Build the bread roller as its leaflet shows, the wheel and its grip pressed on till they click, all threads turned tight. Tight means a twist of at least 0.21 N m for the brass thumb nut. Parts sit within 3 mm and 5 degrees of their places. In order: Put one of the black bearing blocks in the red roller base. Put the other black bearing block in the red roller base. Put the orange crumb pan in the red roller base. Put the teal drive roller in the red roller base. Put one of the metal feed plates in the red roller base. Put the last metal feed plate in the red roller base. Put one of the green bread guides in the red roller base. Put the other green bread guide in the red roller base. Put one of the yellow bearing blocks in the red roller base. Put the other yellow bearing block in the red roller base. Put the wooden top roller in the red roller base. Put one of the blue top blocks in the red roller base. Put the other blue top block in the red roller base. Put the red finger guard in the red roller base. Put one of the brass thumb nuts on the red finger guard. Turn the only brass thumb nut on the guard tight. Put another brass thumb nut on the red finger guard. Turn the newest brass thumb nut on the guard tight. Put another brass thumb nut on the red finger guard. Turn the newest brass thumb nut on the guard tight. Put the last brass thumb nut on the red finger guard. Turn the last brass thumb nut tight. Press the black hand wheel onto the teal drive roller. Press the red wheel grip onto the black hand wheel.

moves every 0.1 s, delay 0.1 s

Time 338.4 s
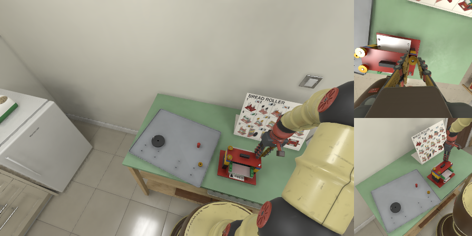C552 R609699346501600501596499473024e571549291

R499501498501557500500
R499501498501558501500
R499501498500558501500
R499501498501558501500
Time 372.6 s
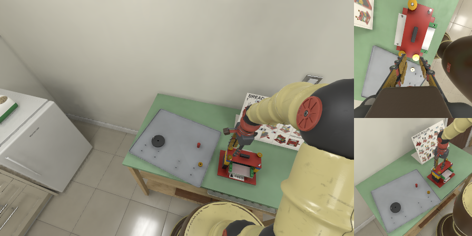C552 R568688347500600500509500400038e550540280

R482504499500480501500
R483505499500480501500
R483507499500480501500
R483507499500480500500
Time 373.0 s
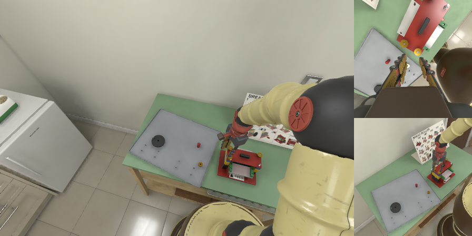C552 R560690347500600500537500407038e548540281

R484508499500480500500
R484509499500480501500
R485511498500480501500
R485511499501480501500
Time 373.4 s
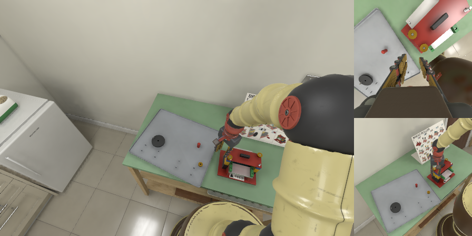C552 R554694347500600500561500421038e546542284

R486512499501480500500
R487513499500480500500
R487514498500480500500
R487515499500480501500
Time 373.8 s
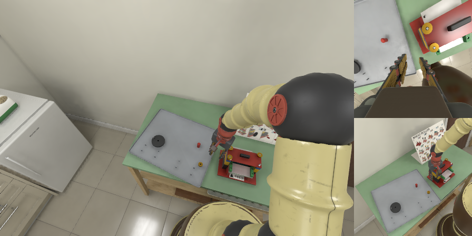C552 R548700347500600500581500441038e544544288

R488515499500480501500
R488516500500480501500
R488516499501480500500
R488517499501480500500
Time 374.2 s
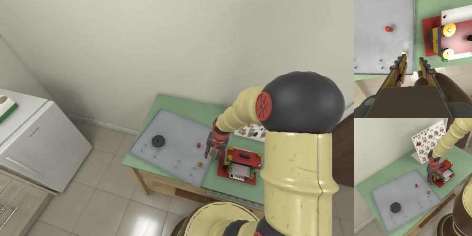C552 R543707347500600500594500466038e542548294

R488516499501480501500
R489517499500480501500
R489517498500480500500
R489517499500480500500
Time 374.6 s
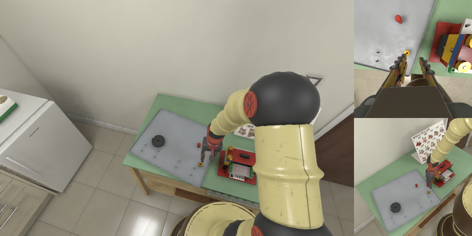C552 R538715348500600500600500494038e539552299

R488517499500480501500
R488518499500480501500
R489519499501481500500
R493521499501486500500
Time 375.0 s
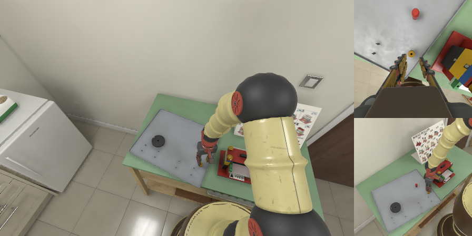C552 R533722348500600500598500521038e536557305

R496523499501492501500
R500519499
R501512499
R501505499500500500500
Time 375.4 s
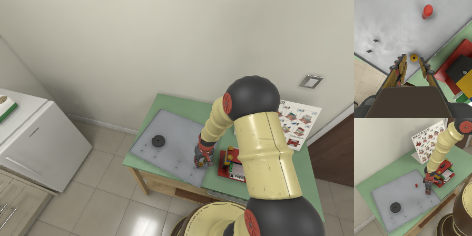C552 R532731347500600500596500528038e535563310

hold
hold
R501498499
hold
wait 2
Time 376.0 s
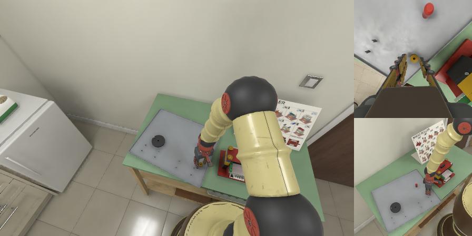C552 R532731347500600500596500528038e535564311

R503499499
hold
hold
hold
R502503501
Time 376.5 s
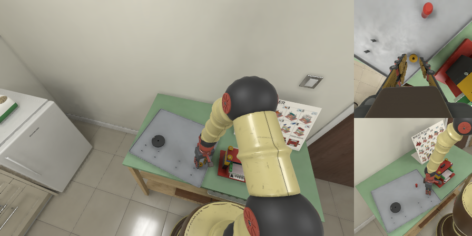C552 R532731347500600500596500528038e535564311

R502507503501500500462
R502509502
R501507500
R501504499
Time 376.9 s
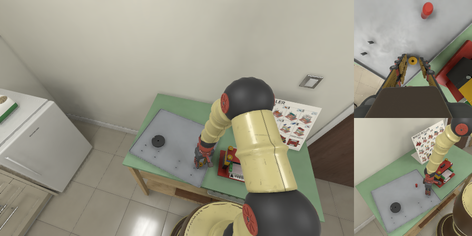C552 R533735348500600500596500528033e535566314

R501500499500500500500
hold
hold
hold
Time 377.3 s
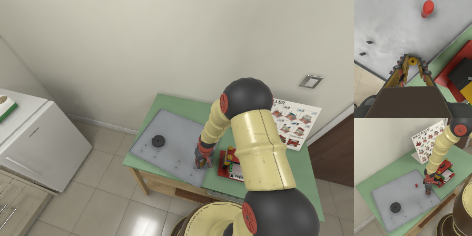C552 R533735348500600500596500528025e535567314

hold
hold
R501490499
R501480499
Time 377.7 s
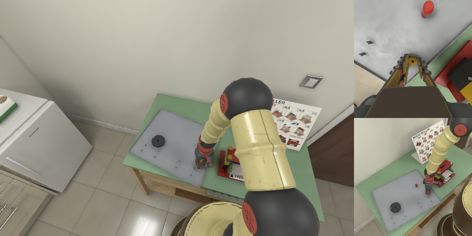C552 R533734348500600500596500528025e535566313

R503467498500498500500
R506461494500495500500
R511463490500489500500
R515470486499484500500
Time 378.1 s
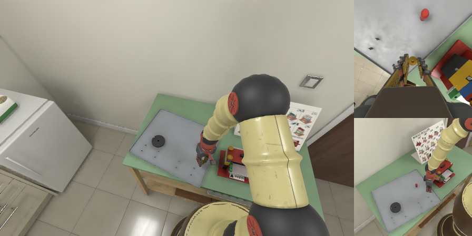C552 R535721347500600501594499535025e538556303

R518477484499481500500
R519479484499480500500
R519480484500479500500
R519479483500479500500
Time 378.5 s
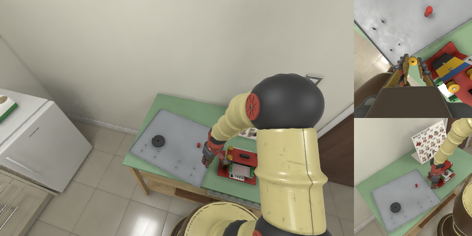C552 R541712341500600501580500559025e542549294

R520479484500480500500
R520480485499480499500
R521482487499480499500
R521483488499480499500
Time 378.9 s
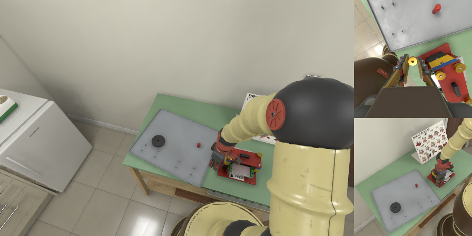C552 R549705335500600500560500580025e545544284

R523483490500480500500
R524484491500480500500
R525485493500480500500
R525487494500480499500
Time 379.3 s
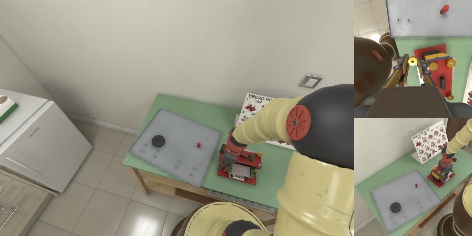C552 R558699331499600501536500593025e547541277

R527488496500480499500
R528489497500480499500
R529490499500480499500
R529491501500480499500
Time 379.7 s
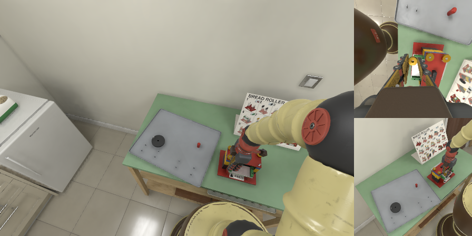C552 R569695330499600501509499600025e550539274

R530492502499480499500
R530492502499480499500
R531493502500480499500
R531492503500480499500
